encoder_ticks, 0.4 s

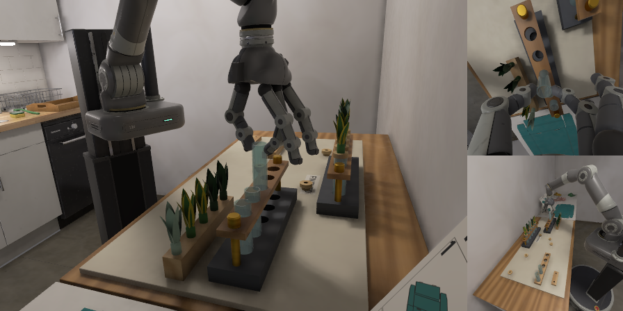R joints -3 37 -4 76 -20 79 -34, 703 0 210, 0 0 -100, 98 18 0, 24, tips 0 -27 175, 30 94 176, 0 21 178, -30 94 176. Torso joints 811. Camera 1143 -422 380, -74 60 -30, 64 77 -5
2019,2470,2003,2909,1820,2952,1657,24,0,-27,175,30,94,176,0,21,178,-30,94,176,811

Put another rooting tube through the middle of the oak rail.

2021,2495,2007,2940,1844,2882,1683,10,0,-16,171,30,94,176,0,4,172,-30,94,176,812
